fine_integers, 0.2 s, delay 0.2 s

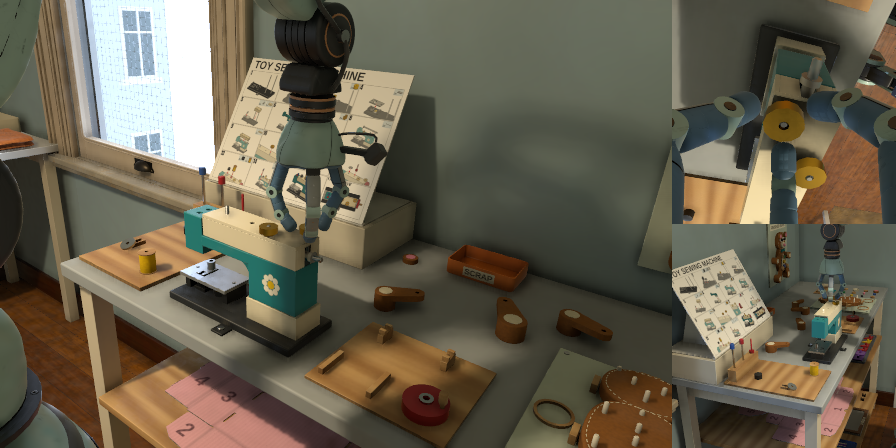R 404 -15 166, 0 1 -100, -96 28 0, 35, tips 0 -26 146, 22 13 146, -22 13 146. Base. Camera -125 -429 435, 76 53 -37, 58 -81 5
40416,-1533,16594,-18805,25039,113,3520,0,-2567,14621,2203,1255,14617,-2245,1266,14647,0,0,0

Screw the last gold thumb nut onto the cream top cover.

40410,-1636,16594,-18749,25094,109,2252,0,-1877,14622,1563,929,14624,-1606,939,14653,-19,-2,1
